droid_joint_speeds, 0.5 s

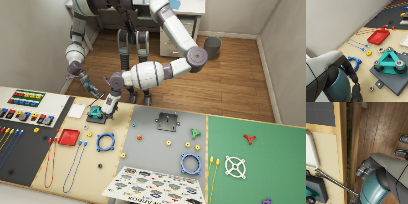R joints 1 36 -7 126 64 -58 134, 476 -136 2, 46 89 -6, -2 -5 -100, 84, tips 21 6 153, 30 110 154, 6 110 155. L joints 87 45 -85 117 36 -67 62, 664 64 83, 1 0 -100, -95 30 -1, 0, tips 24 -42 133, 27 -69 135, 9 -55 80. Torso joints 486. Base. Camera 1069 439 984, -51 -13 -85, -18 98 -4

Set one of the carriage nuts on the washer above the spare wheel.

[0.00, 0.00, 0.00, 0.01, 0.00, 0.00, 0.01, 0.29, 0.000, 0.000, 0.000, 0.000, 0.000, 0.000, 0.000, 0.000, 0.000, 0.02, -0.33, -0.01, 0.04, -0.09, -0.34, 0.27, 1.00, 0.000, 0.000, 0.000, 0.000, 0.000, 0.000, 0.000, -0.002, -0.002, -0.002, 0.000, 0.000, 0.000]
